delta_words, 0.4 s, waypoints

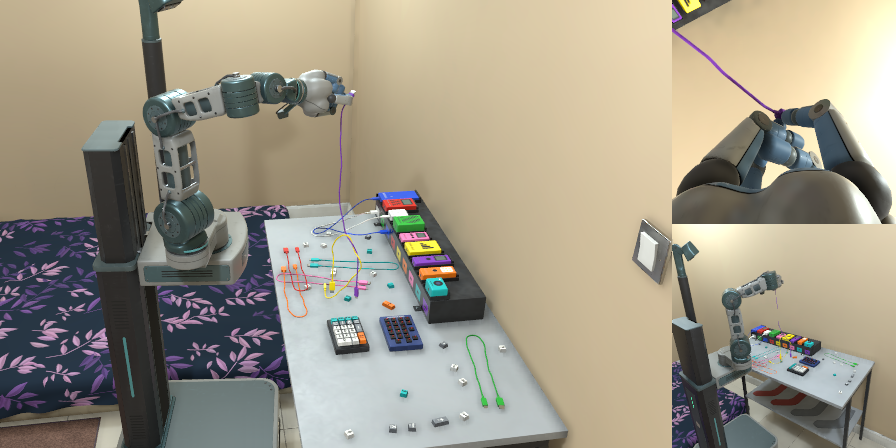R 30 508 1665, 68 27 68, 19 -96 19, 0, tips 0 21 128, 9 0 153, 0 -19 96, -9 0 153. Base. Camera 1115, 1 46 89, 100 -2 0

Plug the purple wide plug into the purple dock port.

R left 13 up 25 away 6 tipright 1t500506493i483500488m500495502r517500488
